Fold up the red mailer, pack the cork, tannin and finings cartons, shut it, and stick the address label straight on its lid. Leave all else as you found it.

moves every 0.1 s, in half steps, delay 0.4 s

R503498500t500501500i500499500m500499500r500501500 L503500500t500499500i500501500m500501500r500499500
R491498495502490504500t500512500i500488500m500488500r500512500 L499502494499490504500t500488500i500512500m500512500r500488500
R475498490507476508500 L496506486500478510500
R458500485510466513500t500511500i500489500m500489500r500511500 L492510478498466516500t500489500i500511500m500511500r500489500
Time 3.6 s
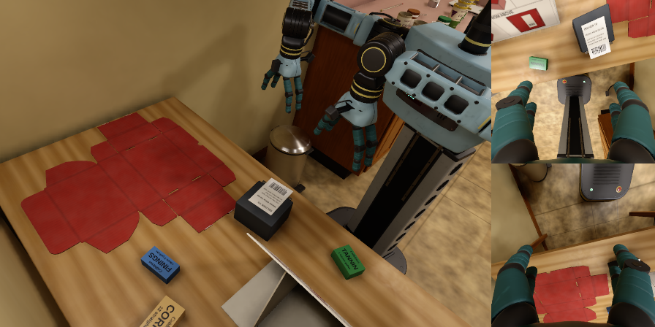C545 R541636462500600500550500414112t519434631i519566631m481566631r481434631e563591534 L567618388500600500449500586112t519566631i519434631m481434631r481566631e629574344

R452500483512460514500t500511499i500490499m500490499r500510499 L488512473499460517500t500489500i500511500m500511500r500489500
R450500483510458516500t500511500i500489500m500490500r500511500 L488514473498458519500t500489500i500511500m500511500r500489500
R448498485512456517500t500511500i500489500m500489500r500511500 L488512473498456519500t500489500i500511500m500511500r500489500
R448498485512456517500t500512500i500489500m500489500r500511500 L489512476496456518500t500489500i500510500m500511500r500489500
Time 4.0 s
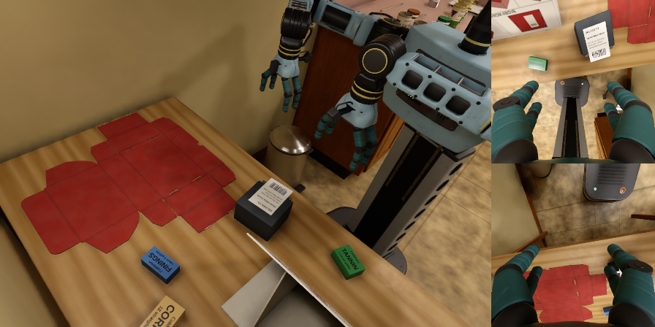C545 R538636461498600502557503418094t519445631i519556632m481556632r481444632e562591533 L566619387497600499443499582095t519555631i519444631m481444631r481556631e629574343

R450500486512456517500t500512500i500489500m500489500r500511500 L489512476496458518500t500496500i500509500m500509500r500491500
R451500484510458516500t500512500i500489500m500489500r500511500 L489512476498458519500t500496500i500504500m500504500r500496500
R451500484510456516500t500512500i500488500m500488500r500512500 L489514476498458519500i500504500m500504500r500496500
R450500483512456517500t500512500i500488500m500488500r500512500 L487514474498458519500t500494499i500507499m500507499r500493499
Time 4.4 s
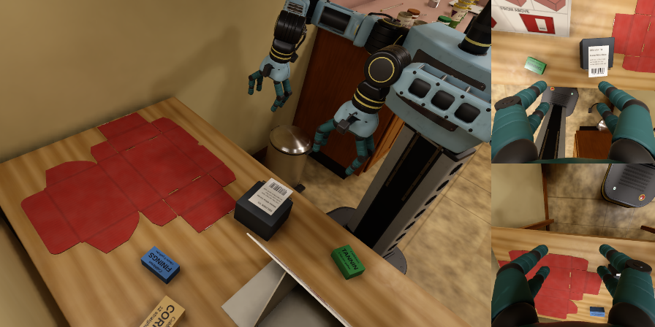C545 R528636458488599507575514436070t519458631i519544631m481544631r481456631e558591527 L563621382486599496424492565070t519542631i519456631m481456631r481544631e632574340

R448500485511456519500t500513500i500488500m500488500r500512500 L489512476496458518500t500499500i500500499m500500499r500499500
R448500485511458519500t500506500i500487500m500487500r500513500 L487512474496458518500t500494499i500509499m500509499r500491499
R450500486511458519500t500506500i500494500m500492500r500506500 L489512476498458519500t500502500i500499500m500498500r500502500
R450500486512456517500i500494500m500494500r500506500e494496488 L489514476498458519500t500502500r500502500
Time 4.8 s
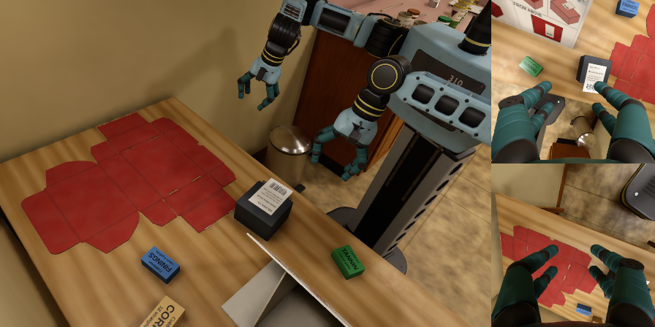C545 R519636455477597509588524459042t519473631i519531632m481531632r481469632e556590523 L560624378478597490411484543058t519537631i519462632m481463632r481537631e634574339

R448500485510456516500t500504499i500495498m500495498r500505498e496492489 L489514476498458519500
R448498485510456516500t500507497i500488496m500489496r500512496e496496492 L487514474496458518500m500498500
R450500486510456516500t500499500i500498500m500498500r500502500 L486512476496458518500
R449500488511456519500t500498501 L486512476496458518500
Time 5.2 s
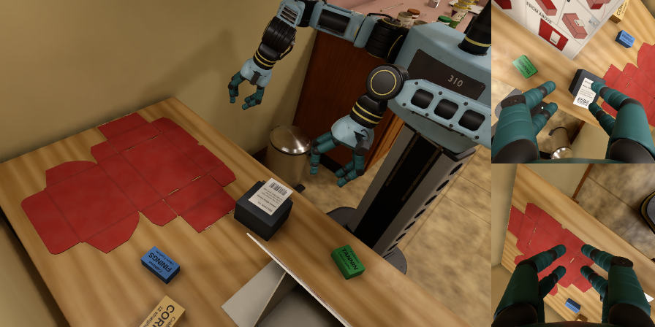C545 R509636453465593508592535484020t519483631i519519632m481519632r481481632e555591521 L557626374471594481405475520051t519534631i519467631m481467631r481533631e635574338

R449500488511456519500 L487514477498458519500
R449500488512458517500 L487514474498458519500
R448498485510458516500 L487514474498458519500
R448498485510456516500 L486512476496458518500
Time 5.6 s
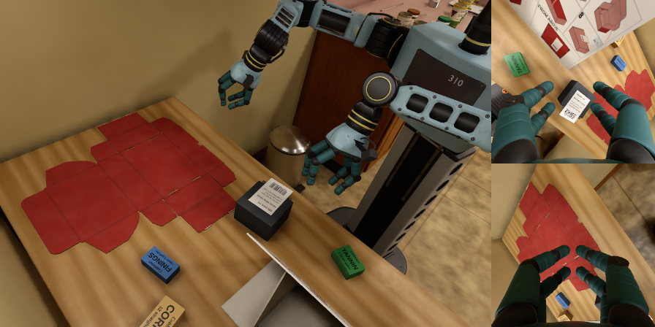C545 R500636450456590503589543511009t519487630i519512630m481512630r481488630e554590519 L555629369467590472407465496055t519536631i519465631m481464631r481536631e634574338

R448500485509456517500 L486514476495458519500
R449500488511456519500 L487512477495458519500
R449500488511456519500 L487512477498458519500e480504520
R449500488510456516500 L489510481499466514500
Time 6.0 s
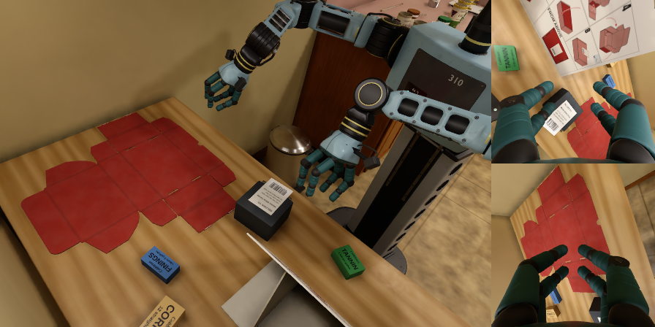C545 R490636447448585497579550536014t519485631i519515631m481515631r481485631e553591518 L552631364466586462415455473055t519536631i519465631m481464631r481536631e632575340

R449498488510456516500
R460498489507466513500
R478496493505480509500
L506498499499500502500
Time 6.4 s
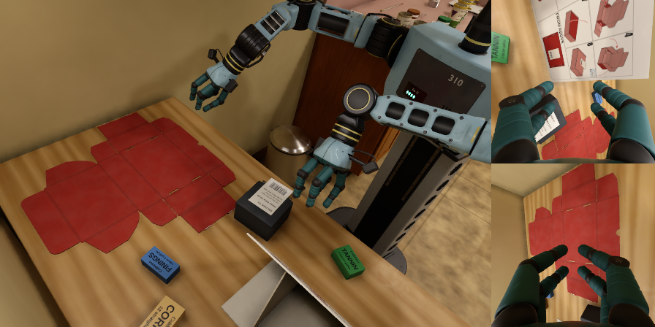C545 R479637444441580487559553561014t519485631i519515631m481515631r481485631e553592517 L549634360469581451432445452055t519536631i519465631m481464631r481536631e628576343

R501498498500498503500
hold
hold
hold
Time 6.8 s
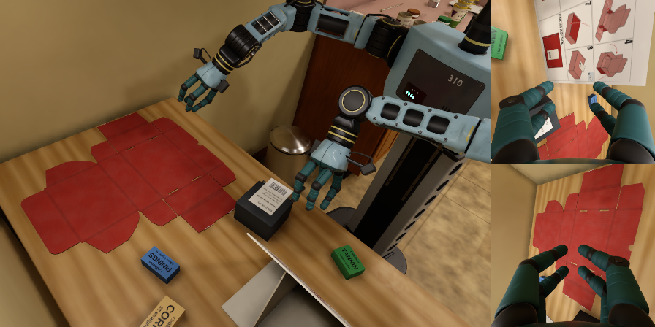C545 R473636443440577481546553571014t519485631i519515631m481515631r481485631e552592516 L548634359469581450434444450055t519536631i519465631m481464631r481536631e628576344

hold
R507496498 L506498499
hold
R506496499
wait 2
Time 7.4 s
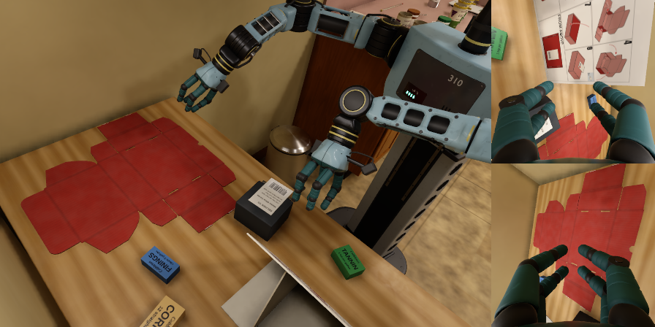C545 R473637443439577480545554571014t519485631i519515631m481515631r481485631e552593516 L548634359469580450434443450055t519536631i519465631m481464631r481536631e628576344

B501499500
B505495500
B513487500
B521477499
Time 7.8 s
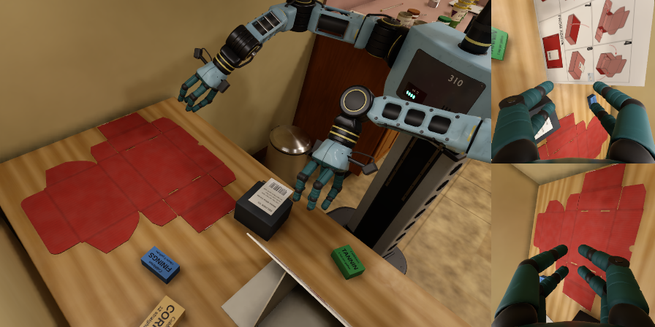C545 R474636443439577480545554571014t519485631i519515631m481515631r481485631e552592516 L549634359469580450434443450055t519536631i519465631m481464631r481536631e628576344

B529468499
L493502505 B536462499
B541457499
B543454499
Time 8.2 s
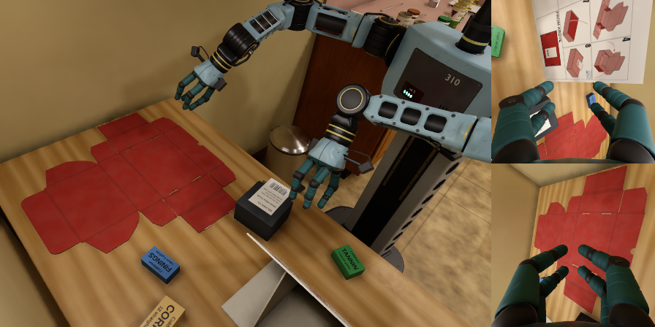C545 R470635444439577481545554571014t519485631i519515631m481515631r481485631e549593517 L545634360468580450434443450055t519536631i519465631m481464631r481536631e624576344

B544452499
B544453499
B542455499
B538459499
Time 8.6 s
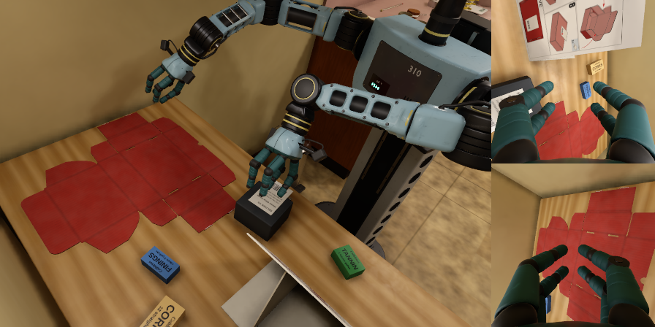C545 R446637451439577481546554571014t519485631i519515631m481515631r481485631e529593523 L521634367468581450434443451055t519536631i519465631m481464631r481536631e604577351

B532465499
B525473500
B517482500
B509491500
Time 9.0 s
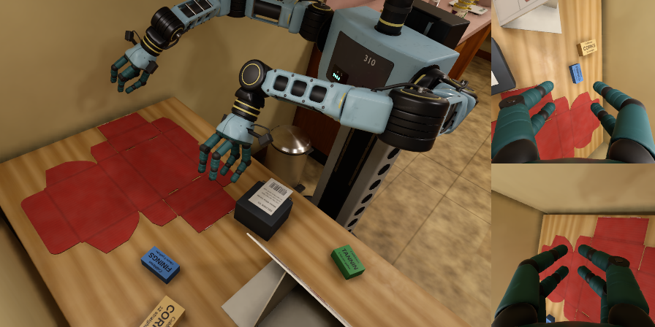C545 R420637460439577481546554571014t519485631i519515631m481515631r481485631e503592532 L495634376468580450434443451055t519536631i519465631m481464631r481536631e577576359

hold
hold
hold
hold
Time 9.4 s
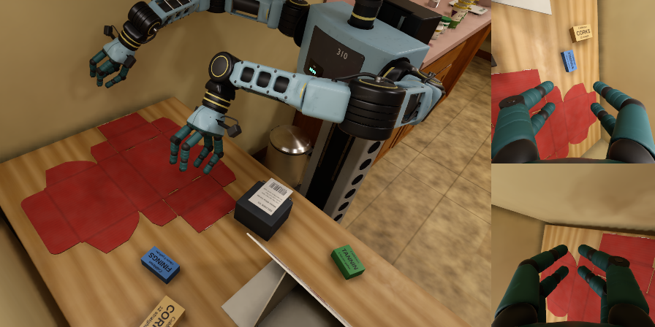C545 R407637465439577481546554571014t519485631i519515631m481515631r481485631e487592537 L481634380468580450434443451055t519536631i519465631m481464631r481536631e562576363

hold
hold
hold
hold
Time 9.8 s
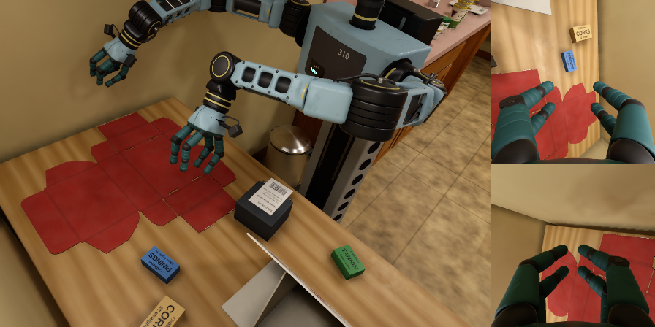C545 R408636464439577481546554571014t519485631i519515631m481515631r481485631e487592537 L482634380468580450434443451055t519536631i519465631m481464631r481536631e561576364

hold
hold
R491534493 L491536493
R480570487 L480572487
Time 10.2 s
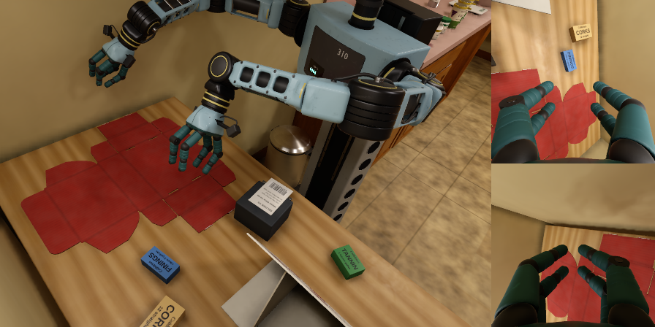C545 R407636464439577481546554571014t519485631i519515631m481515631r481485631e486592537 L482634380468580450434443451055t519536631i519465631m481464631r481536631e561576364

R469598481 L469600481
R465606480 L466606481
R466606481 L466606481
R470606484 L469606481
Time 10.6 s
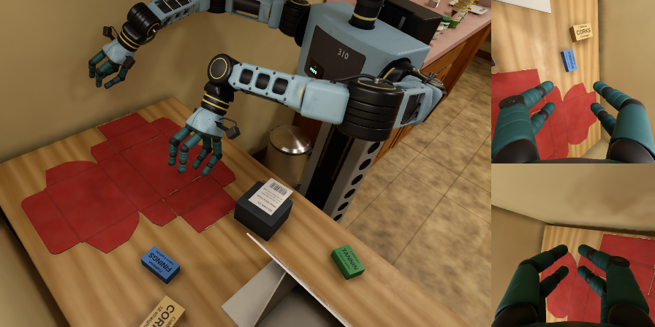C545 R406639464439577481546554571014t519485631i519515631m481515631r481485631e486593536 L481637380468581450434443451055t519536631i519465631m481464631r481536631e560577364

R471604482 L471606482
R472598483 L472600483
R481568488 L481568488
R492534494 L492534494
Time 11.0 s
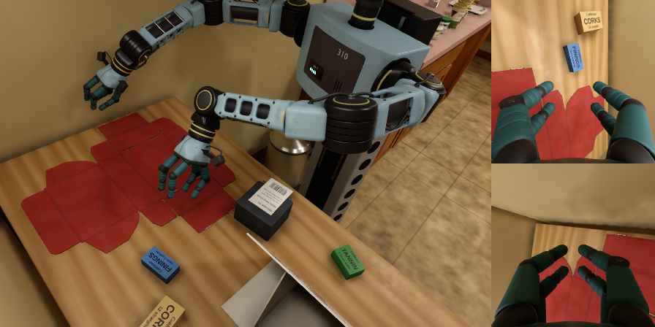C545 R400658460440577481546553571014t519485631i519515631m481515631r481485631e484599528 L474656376469581450434444451055t519536631i519464631m481464631r481536631e555587367

L500508500500500503500
L503500500
hold
R503502500 L501504498
